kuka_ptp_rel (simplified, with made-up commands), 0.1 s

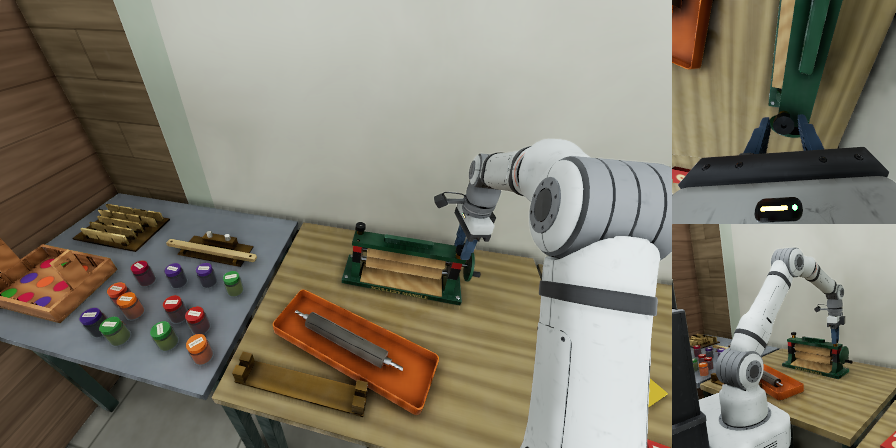R joints -14 38 81 0 61 78, 657 150 181, 0 0 -100, 90 44 0, 39. Torso joints 481. Camera 0 188 728, 69 34 -63, 44 -90 0

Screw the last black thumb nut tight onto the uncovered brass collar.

PTP_REL {A1 -0.02, A2 -0.20, A3 0.29, A4 0.00, A5 -0.22, A6 -13.00}
